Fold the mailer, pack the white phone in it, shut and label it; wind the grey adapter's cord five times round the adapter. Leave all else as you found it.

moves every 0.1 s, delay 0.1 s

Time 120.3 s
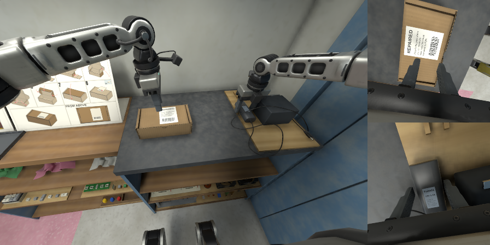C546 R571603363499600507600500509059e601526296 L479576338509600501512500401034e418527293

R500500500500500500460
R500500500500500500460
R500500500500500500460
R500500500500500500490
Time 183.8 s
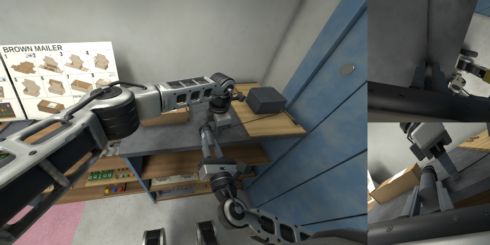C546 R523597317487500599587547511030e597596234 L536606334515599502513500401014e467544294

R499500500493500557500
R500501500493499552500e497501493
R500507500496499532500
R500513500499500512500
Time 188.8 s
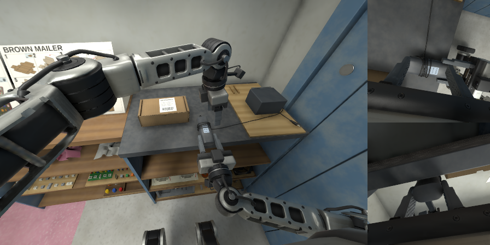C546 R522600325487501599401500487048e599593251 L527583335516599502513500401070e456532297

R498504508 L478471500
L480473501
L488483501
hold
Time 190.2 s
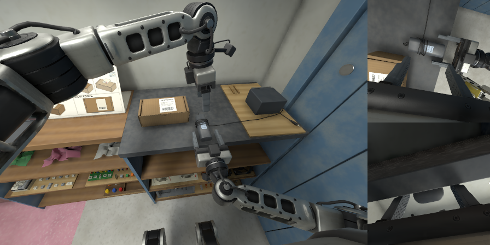C546 R522602329487500599401499487080e597593253 L517569335515599502513500401070e447525298

R507487468501492500500
R513476470500489500500
R518468481500488500500
R526468490500487500500
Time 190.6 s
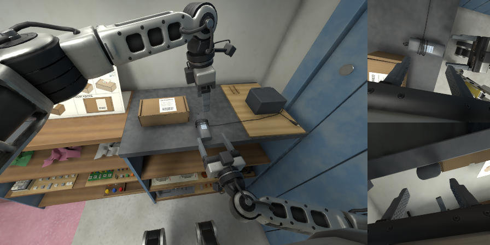C546 R526594319474500597403500474080e607586249 L517569335515599502513500401070e447525298

R533472494501485500500
R537474494501483500500
R535477495500484500500
R521486497500490500500
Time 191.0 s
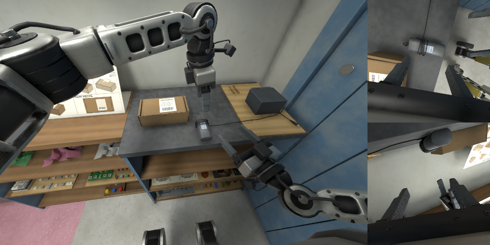C546 R542581315450500587413500450080e628543249 L517569335515599502513500401070e447525298

R507495499500497500500
hold
hold
hold
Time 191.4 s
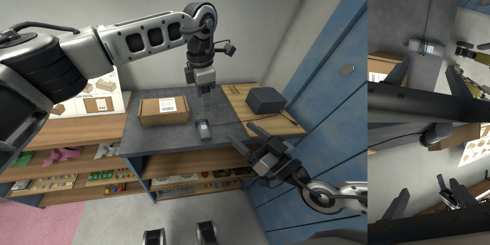C546 R544580315448500585415500448080e629538250 L517569335515599502513500401070e447525298

hold
hold
hold
hold
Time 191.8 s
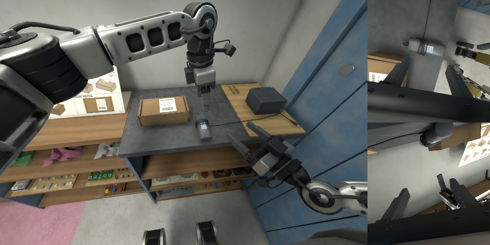C546 R544580315448500585415500448080e629539249 L517569335515599502513500401070e447525298

hold
hold
hold
hold
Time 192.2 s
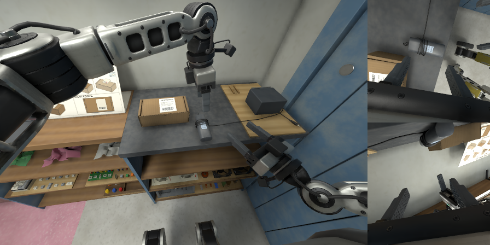C546 R544580315448500585415500448080e629539249 L517569335515599502513500401070e447525298

done
